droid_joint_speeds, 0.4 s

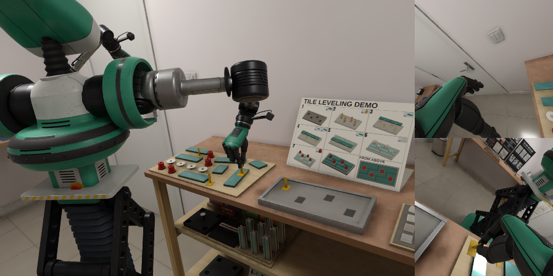R joints 54 92 -76 102 -69 94 39, 241 -442 963, 1 0 -100, -83 55 0, 0, tips 15 37 125, 17 50 125, 7 45 63, -10 42 57, -22 41 51. L joints 86 19 -50 87 48 -106 47, 548 61 1294, 0 0 -100, -100 0 0, 96, tips 15 12 123, 21 -106 124, 4 -106 125, -13 -107 122, -28 -104 102. Torso joints 374. Base. Camera -705 -555 1412, 92 21 -33, 18 -97 -13

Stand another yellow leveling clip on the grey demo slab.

[-0.10, 0.27, -0.04, -0.39, 0.11, 0.14, -0.62, 1.00, 0.000, 0.000, 0.000, 0.000, 0.000, 0.000, 0.000, 0.000, 0.000, -0.002, 0.002, -0.002, 0.000, 0.000, 0.000, 0.00, 0.00, 0.00, 0.00, 0.00, 0.00, 0.00, 0.00, 0.000, 0.000, 0.000, 0.000, 0.000, 0.000, 0.000, 0.000, 0.000, 0.000, 0.000, 0.000, 0.000, 0.000, 0.000, 0.000, 0.000, 0.000, 0.000]
